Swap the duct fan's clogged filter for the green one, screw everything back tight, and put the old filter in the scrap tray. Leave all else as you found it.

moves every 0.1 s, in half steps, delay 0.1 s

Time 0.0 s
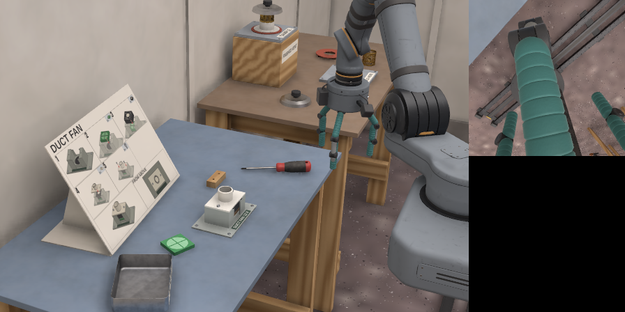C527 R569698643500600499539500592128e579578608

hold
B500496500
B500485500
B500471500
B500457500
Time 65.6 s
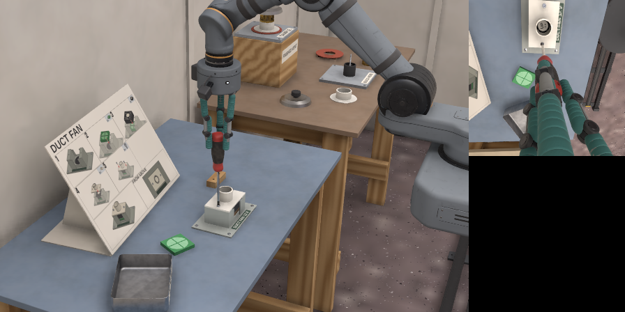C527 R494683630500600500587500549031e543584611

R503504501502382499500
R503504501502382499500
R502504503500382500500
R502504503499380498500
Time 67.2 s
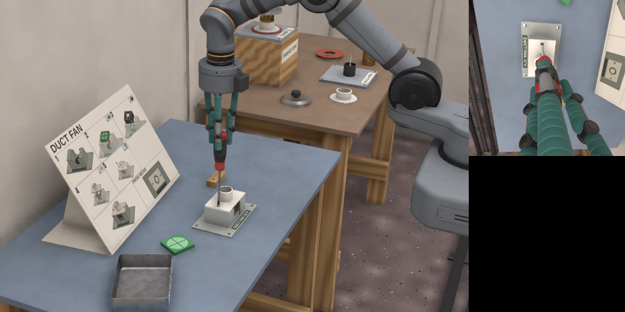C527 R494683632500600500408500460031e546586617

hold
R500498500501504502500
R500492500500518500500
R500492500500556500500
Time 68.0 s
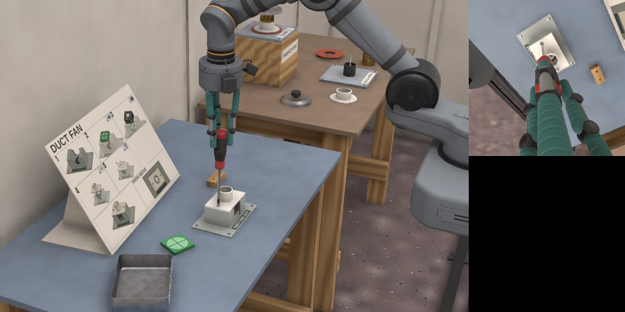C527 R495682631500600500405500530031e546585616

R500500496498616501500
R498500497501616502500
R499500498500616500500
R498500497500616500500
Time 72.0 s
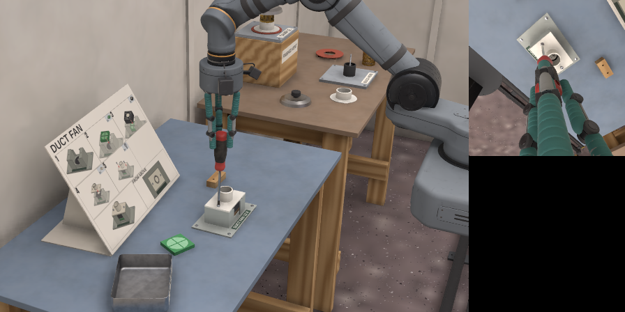C527 R495683631501600500402501522031e546585616

R498504504500390500500
R498504504500432500500
R498504501501474502500
hold
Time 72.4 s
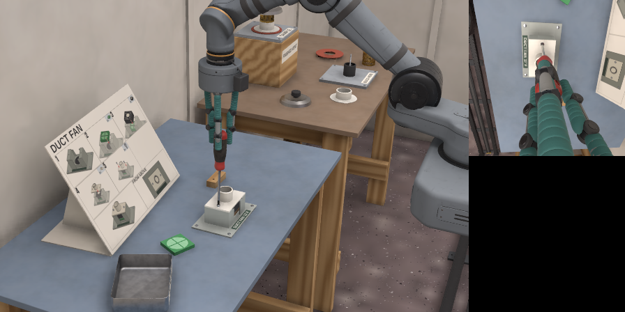C527 R494683632501600500408500460031e546586617

hold
R498498501500508500500
R498492501500520500500
R500492500500556500500
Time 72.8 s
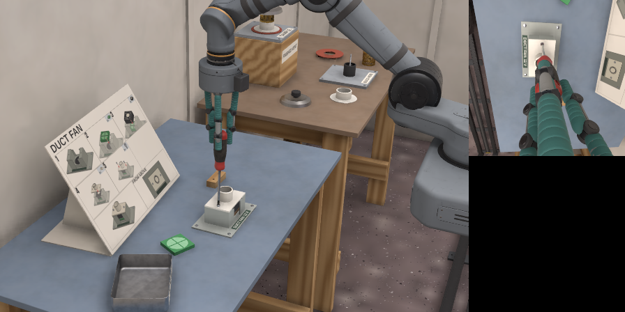C527 R494683632500600500407500463031e547586617

R502494496501594502500
R502498496500612500500
R501500497500616500500
R501502497500616500500
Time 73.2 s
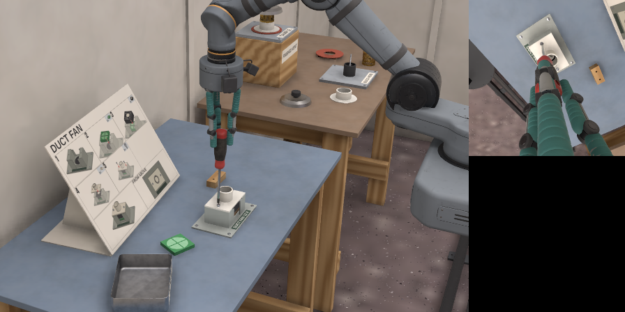C527 R495682631500600500405500530031e547585616

R500500496500616500500
R498498497498614501500
R498498497499614503500
R497500499500616500500
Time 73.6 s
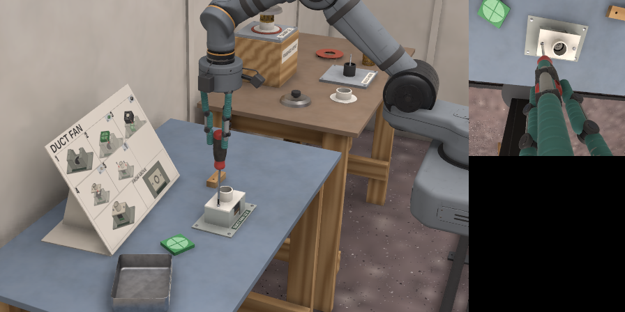C527 R494682631500600500461500592031e546584614

R497500499500618500500
R496500498500616500500
R497500499501614502500
R498498501501616502500
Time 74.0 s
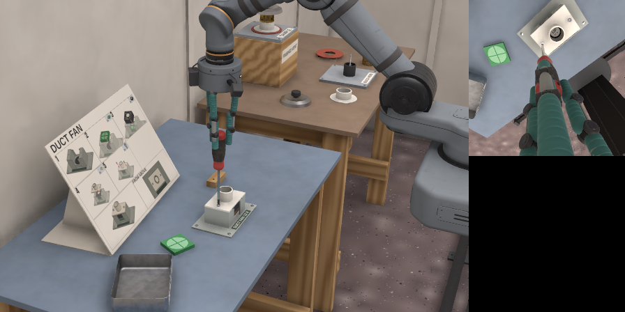C527 R494682630500600500545500589031e545584613

R497498502500616500500
R497500502500616500500e496504500
R497502502500616500500
R499500503501616502500
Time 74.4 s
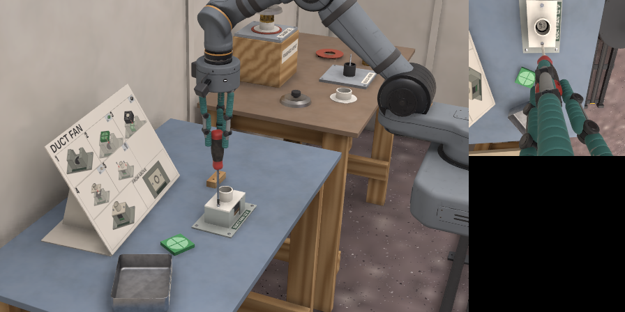C527 R493682631501600500597499524031e543584611

R499498503499616503500
R499498503501616502500
R500500504500616500500
R502500503500614500500
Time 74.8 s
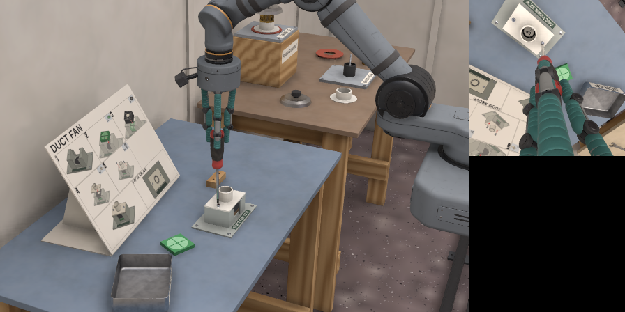C527 R493682631500600500581500441031e543584610

R501500502500608500500
R500504500500568500500
R500510500500516500500
R500508500502456499500
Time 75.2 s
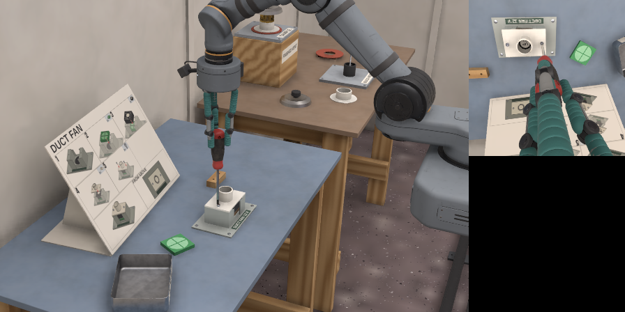C527 R493682632500600500532500405031e542584609

R499504498500408500500
R499502498500386500500
R499502498500380500500
R501502497500382500500
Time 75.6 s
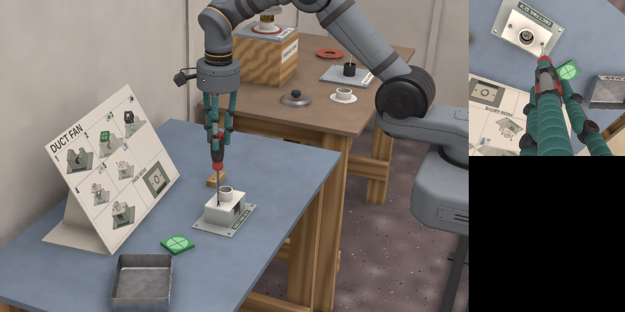C527 R493683631500600500583500445031e542584610

R501502497500382500500
R501504497502382499500
R502504499502382499500
R503504501500384500500
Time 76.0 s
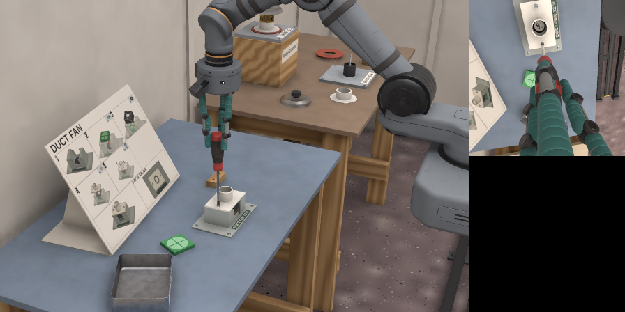C527 R493683630500600501596500529031e543584611

R503504501499382498500
R503504501502382499500
R503504501502382499500
R503504501502382499500
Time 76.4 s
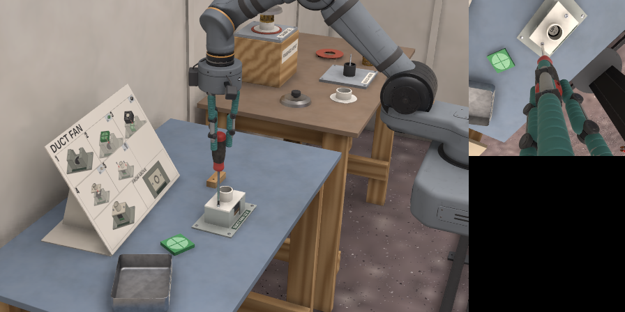C527 R494683630500600500539500592031e545584613

R502504503502382499500
R502504503502382499500
R500504504502384499500
R500504504502382499500
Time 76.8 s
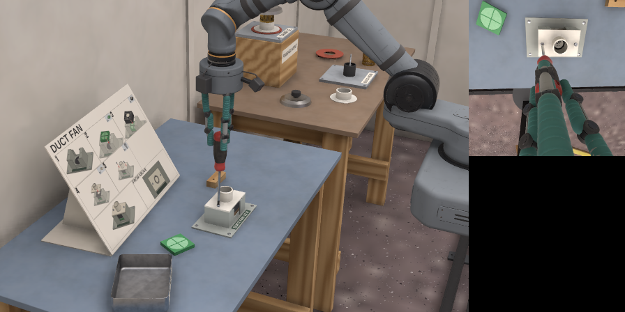C527 R495683631500600500455500589031e546584614

R499504505502382499500
R499504505502382499500
R499504505500382500500
R498504504500382500500
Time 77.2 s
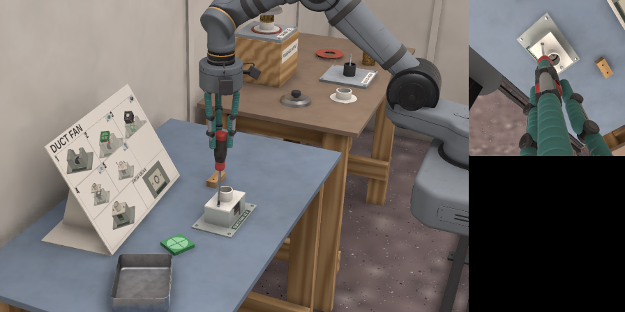C527 R495683631500600500402500522031e546585616

R498504504503390501500
R498504501503432501500
R498504501500474500500
R498504501500496500500
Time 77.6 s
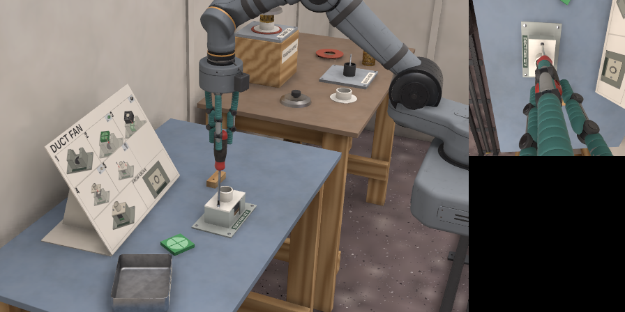C527 R495683632500600500408500460031e547586617

hold
hold
R500498500501506502500
R500492500500520500500
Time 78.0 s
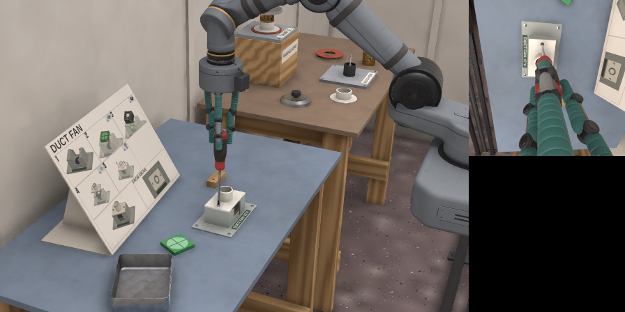C527 R495683632500600500409500460031e547586617

R500492500500558500500
R501496497500594500500
R501498495500612500500
R501498497500614500500
